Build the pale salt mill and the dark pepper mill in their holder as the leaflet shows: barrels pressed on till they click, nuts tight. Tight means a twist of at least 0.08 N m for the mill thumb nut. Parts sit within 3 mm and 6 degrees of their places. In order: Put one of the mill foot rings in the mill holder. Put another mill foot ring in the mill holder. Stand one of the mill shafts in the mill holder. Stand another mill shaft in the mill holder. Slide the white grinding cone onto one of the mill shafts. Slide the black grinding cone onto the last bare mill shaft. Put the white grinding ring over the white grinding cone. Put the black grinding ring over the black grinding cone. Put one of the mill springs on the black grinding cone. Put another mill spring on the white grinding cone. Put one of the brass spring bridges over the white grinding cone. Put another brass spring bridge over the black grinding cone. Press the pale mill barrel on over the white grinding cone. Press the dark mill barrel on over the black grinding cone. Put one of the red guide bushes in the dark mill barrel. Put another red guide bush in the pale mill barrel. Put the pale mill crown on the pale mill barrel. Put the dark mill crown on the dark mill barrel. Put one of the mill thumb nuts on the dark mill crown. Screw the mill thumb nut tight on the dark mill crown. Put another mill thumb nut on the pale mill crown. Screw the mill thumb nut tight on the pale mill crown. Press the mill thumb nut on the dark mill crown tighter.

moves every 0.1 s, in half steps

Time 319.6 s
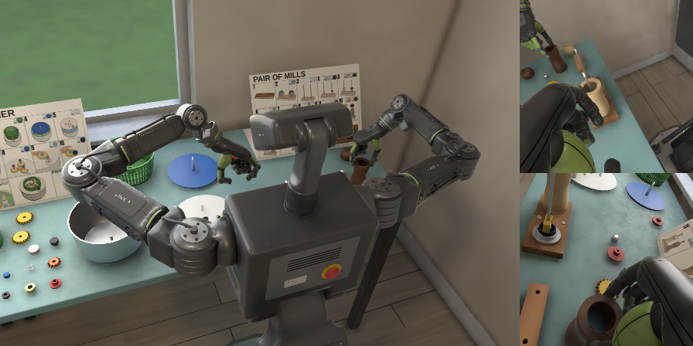C543 R603748537501597476400500498029t515516624i516577625m506544566r490540559l479540553e649695482 L504718472513593464406500466024t517481607i517426608m507456574r490459566l479461560e417689437

R497496497
hold
Rm500501498r499501499l500501499
hold
hold
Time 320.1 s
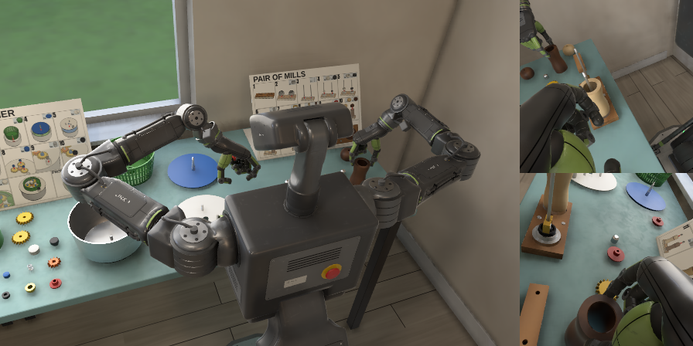C543 R603747537501597476400500498030t515516624i516576625m506545563r490541557l478542552e649695482 L504718472513593464406500466024t517481607i517426608m507456574r490459566l479461560e417689437

R497488497t504532491r500501499l500500499
R496478495
R490460488
R482440478
